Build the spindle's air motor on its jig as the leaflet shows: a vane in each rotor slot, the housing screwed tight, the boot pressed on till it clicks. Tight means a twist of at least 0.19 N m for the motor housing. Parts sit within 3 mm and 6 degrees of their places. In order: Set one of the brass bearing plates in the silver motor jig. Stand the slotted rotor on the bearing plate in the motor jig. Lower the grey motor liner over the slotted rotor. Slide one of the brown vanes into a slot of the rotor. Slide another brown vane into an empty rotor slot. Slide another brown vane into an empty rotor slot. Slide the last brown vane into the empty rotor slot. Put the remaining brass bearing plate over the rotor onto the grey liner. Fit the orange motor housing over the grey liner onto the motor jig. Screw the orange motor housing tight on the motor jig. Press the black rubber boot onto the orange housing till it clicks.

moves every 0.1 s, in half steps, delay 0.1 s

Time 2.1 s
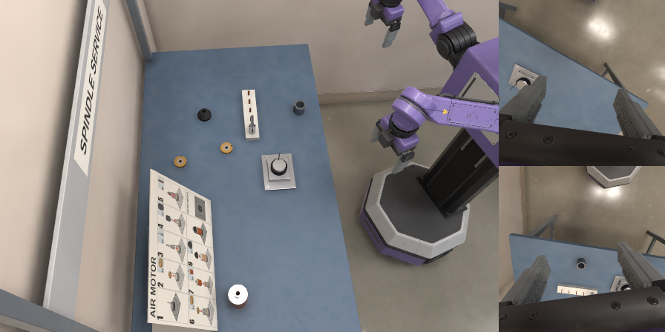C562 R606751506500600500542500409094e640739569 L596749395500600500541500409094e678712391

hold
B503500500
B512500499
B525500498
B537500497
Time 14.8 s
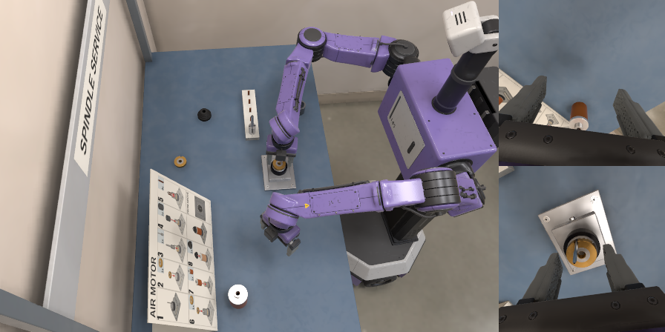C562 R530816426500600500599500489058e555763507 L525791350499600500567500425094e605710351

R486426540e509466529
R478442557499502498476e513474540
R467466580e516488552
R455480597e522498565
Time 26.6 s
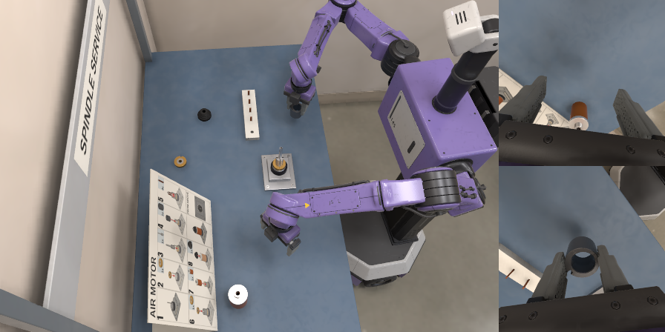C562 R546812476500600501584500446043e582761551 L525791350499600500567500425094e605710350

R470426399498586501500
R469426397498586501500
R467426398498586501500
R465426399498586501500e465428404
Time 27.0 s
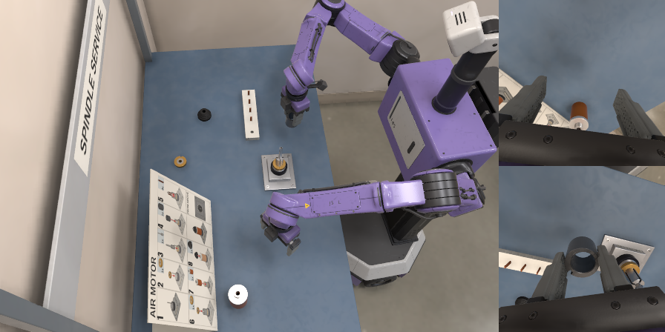C562 R539797455501600500537500407043e567746531 L525791350499600500567500425094e605710350

R469426402498584501500e475432401
R470432404498580501500e484436401
R471450412499576503500e491446407
R473476420499568503500
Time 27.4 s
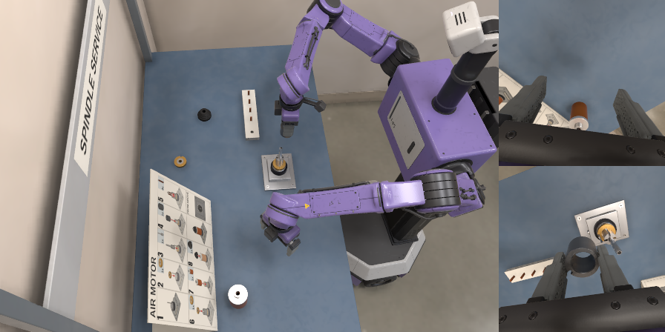C562 R533784436501600500485500401043e563734512 L525791350499600500567500425094e605710350

R480506443498548501500
R486530467498528501500
R493552490498514501500
R497566499e486530502
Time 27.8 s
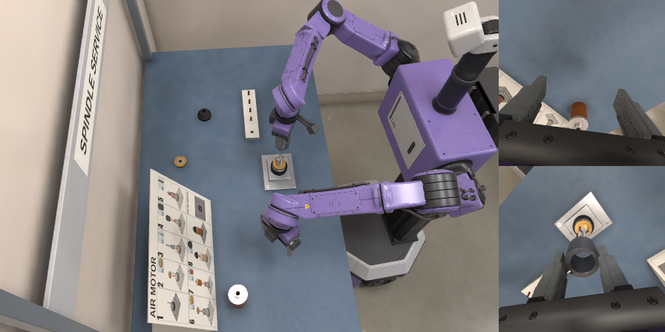C562 R530784426500600500458500409043e562732504 L525791350499600500567500425094e605710350

R501572502e484538508
R501566502
R501542502
hold
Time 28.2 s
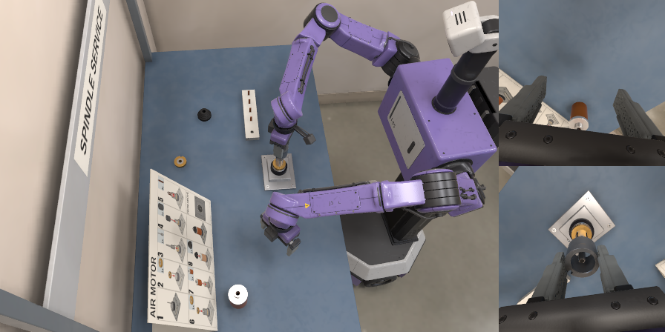C562 R530798426500600500456500410043e559738505 L525791350499600500567500425094e605710350

hold
R500498500
hold
hold
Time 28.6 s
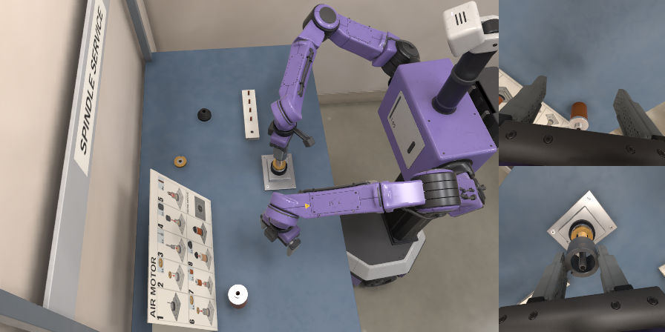C562 R530799426500600500456499410043e559739505 L525791350499600500567500425094e605710350

R500504500502498499500
R501510502
R501516502
R500518500
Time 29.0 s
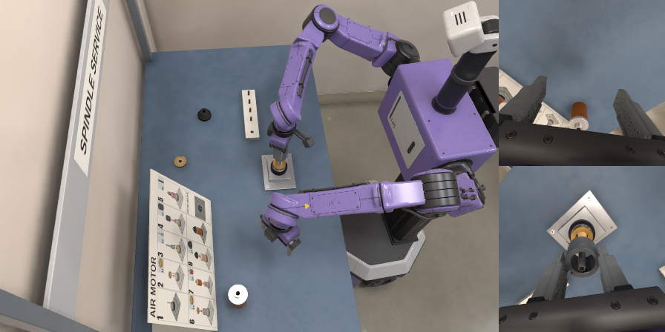C562 R530801426500600500457500410043e559739505 L525791350499600500567500425094e605710350

R500518500
R502520499
R502524499
R500530500e495518503
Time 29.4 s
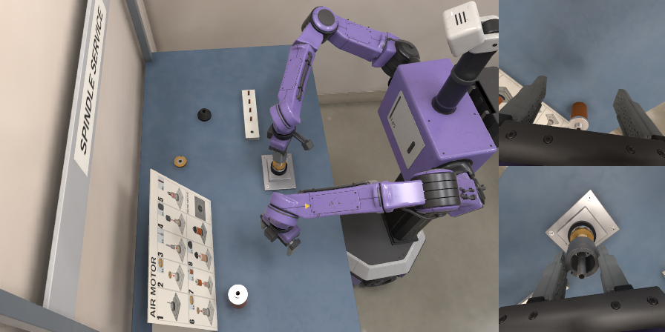C562 R530804426500600500457500410043e559740505 L525791350499600500567500425094e605710350

R501534502e493524503
R501534502
R500528500
R502522499
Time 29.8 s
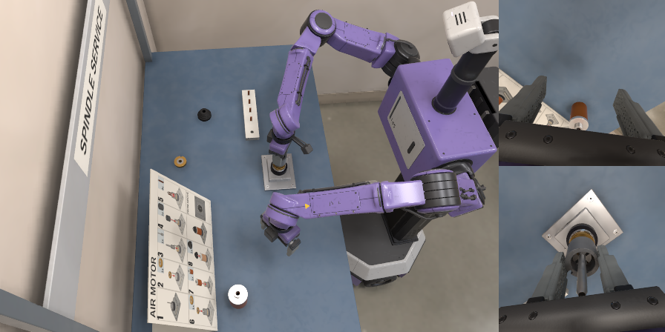C562 R530810426500600500457500410043e557744505 L525791350499600500567500425094e605710350

hold
hold
hold
R500500500500500500515
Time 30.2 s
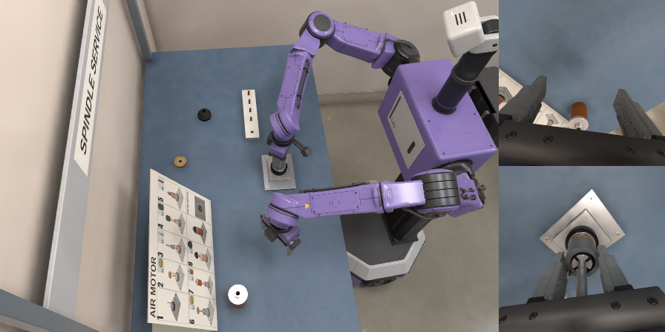C562 R530813426500600500457500410043e557745505 L525791350499600500567500425094e605710350

hold
hold
hold
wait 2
R501476502
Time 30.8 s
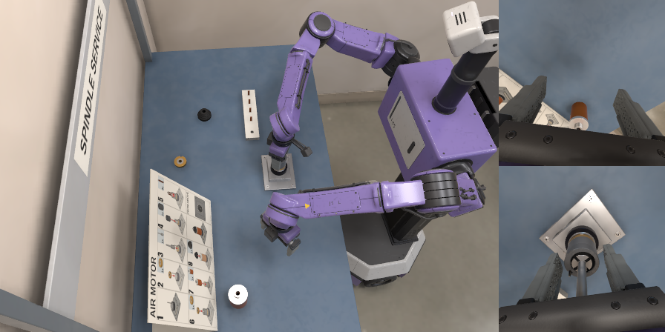C562 R530813426500600500457500410058e557745505 L525791350499600500567500425094e605710350

R501448502
R500414500e512464503
R500398500e516458501
R497404508500498500500e515462504
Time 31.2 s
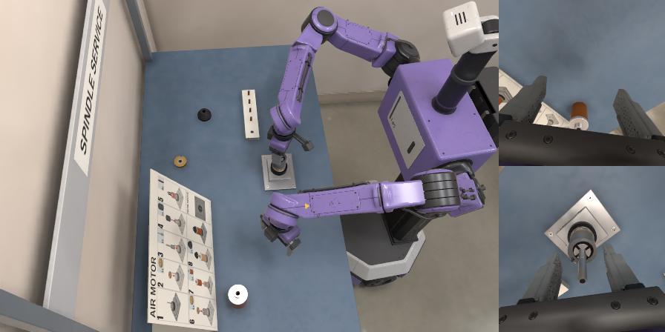C562 R530803426500600500457500410058e558741505 L525791350499600500567500425094e605710350

R493422519500496500500e516470515
R483452548500490500500
R473478577500486500460
R464510601501482497460e511526574
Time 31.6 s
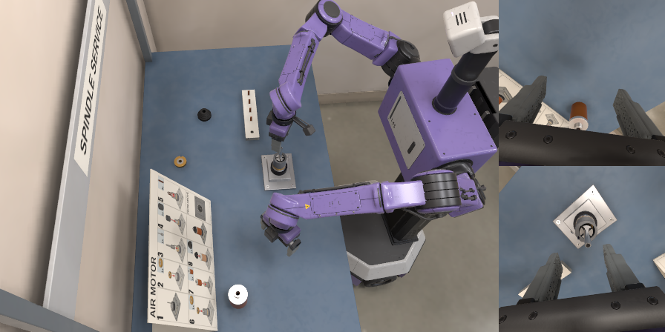C562 R528789432499600500461500408058e561735508 L525791350499600500567500425094e605710350

R461532609502480499460e511540579
R460544612502480499488e515544577
R461546609500480500500e520544575
R461544609500480500500e522546569
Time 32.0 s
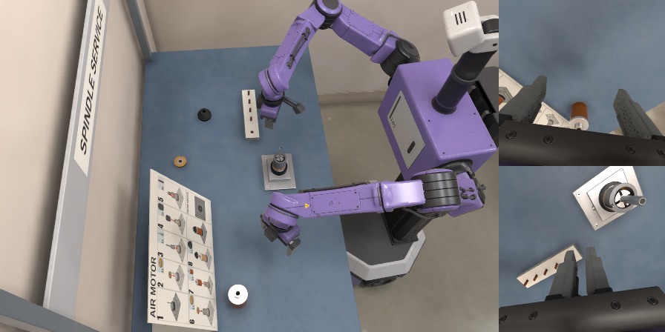C562 R521795452500600500472500404016e564741522 L525791350499600500567500425094e605710350

R461546609500480500500e524546564
R462544611503480501500e524542555
R462546611503480501500
R462546611502480499500
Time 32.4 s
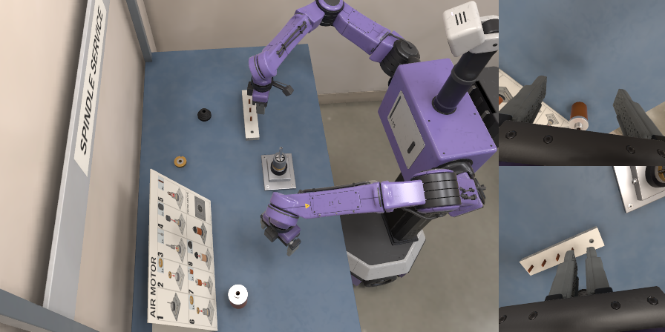C562 R514803472500600500485500401016e568750534 L525791350499600500567500425094e605710350

R461546609500482500500
R461546609500482500500e526534536
R463546608501480502500e521536530
R464550601501482502500
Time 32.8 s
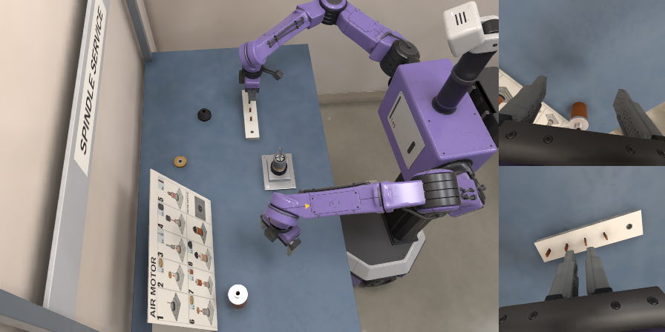C562 R506812492501600500498500400016e573756542 L525791350499600500567500425094e605710350

R469552588501484502500
R478550561500488500500
R488542535
R495526513
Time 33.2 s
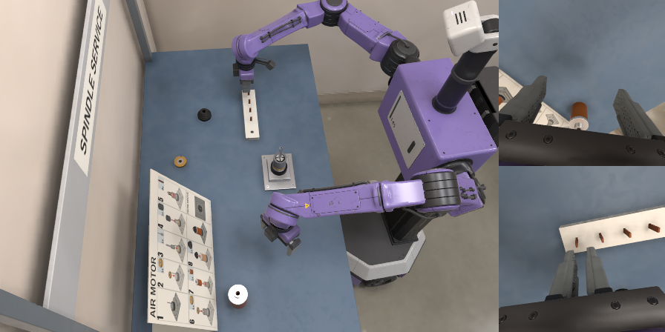C562 R501821507501600499507499400016e576761546 L525791350499600500567500425094e605710350

hold
R500502500501500502500
hold
hold
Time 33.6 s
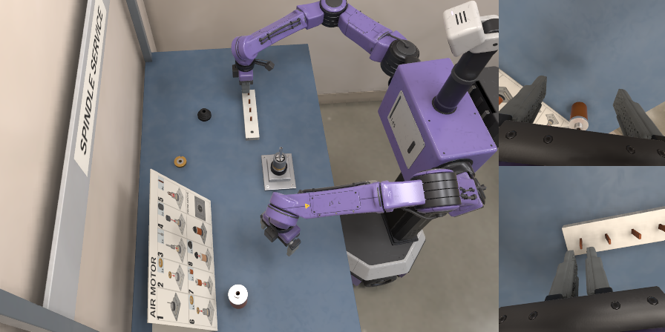C562 R501824508500600500508500400016e576762546 L525791350499600500567500425094e605710350

R502512499
R502524499
R502524499
R500514500
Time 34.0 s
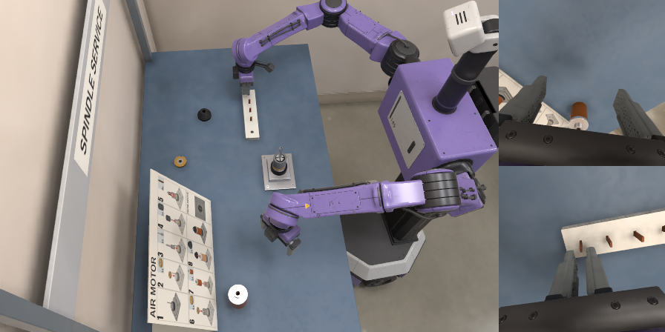C562 R501827508500600500508500400016e576763546 L525791350499600500567500425094e605710350

R500504500
hold
hold
R500500500500500500484
hold
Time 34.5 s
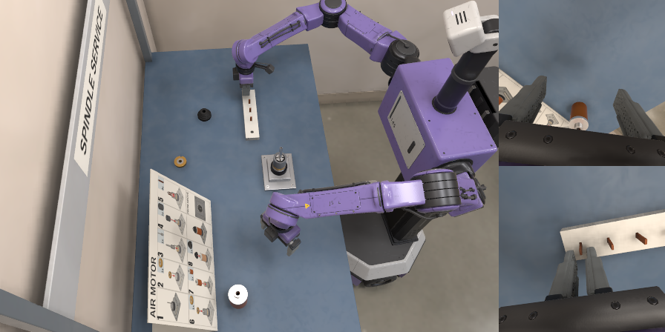C562 R501827508500600500508500400016e576763546 L525791350499600500567500425094e605710350

hold
hold
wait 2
R502482499
R501464497
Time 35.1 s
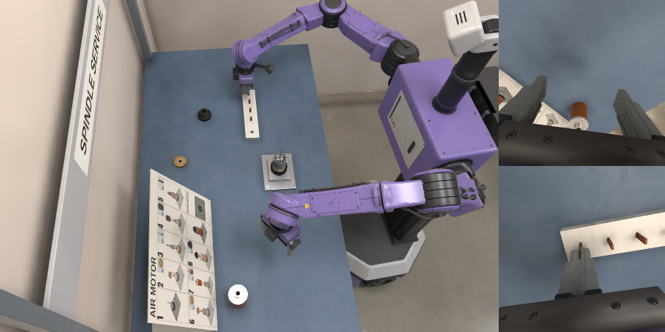C562 R501827508500600500508500400002e576763546 L525791350499600500567500425094e605710350

R501448493
R504442485e496486495
R508438461e494484492
R514438436e485478483
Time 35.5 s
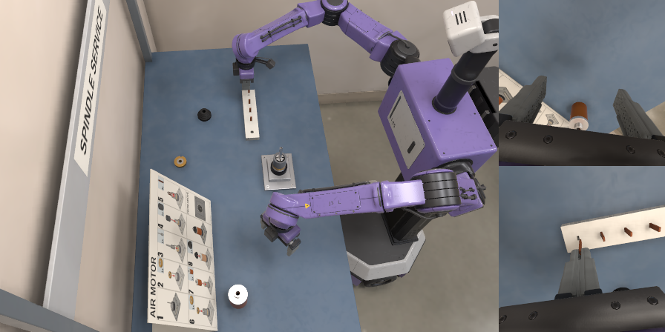C562 R501818506500600500508500400002e576760546 L525791350499600500567500425094e605710350

R520440411e479472475
R522442397e473472466
R523444389e469470459
R522446388e465468450
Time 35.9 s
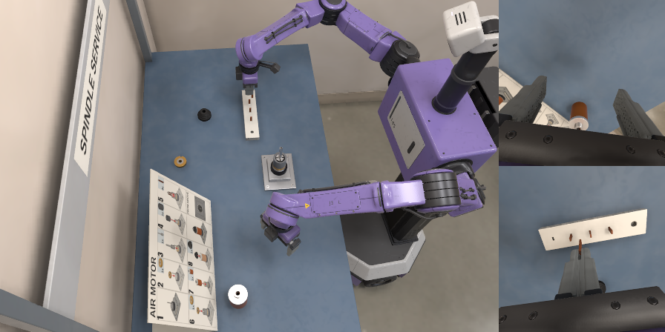C562 R505807490500600500508500400002e573756542 L525791350499600500567500425094e605710350

R524450387e469466448
R524454387e468466442
R525458386e471464439
R524460384e469468431
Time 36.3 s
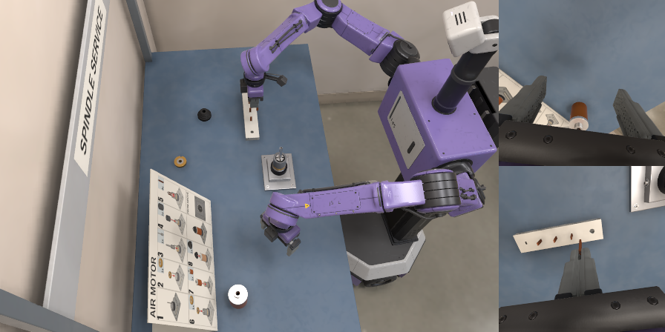C562 R509798469500600500508500400002e567750532 L525791350499600500567500425094e605710350

R524464382e471470425
R525470380e473476420
R525476380e477476414
R526482379e480482412
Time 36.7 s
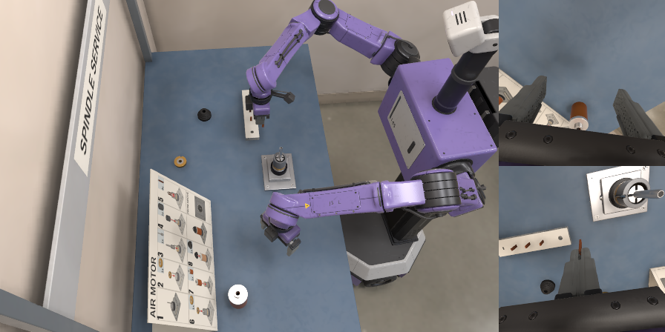C562 R514792447500600501508501400002e561744518 L525791350499600500567500425094e605710350

R524494384
R524508393
R521524423
R522536454e492516473
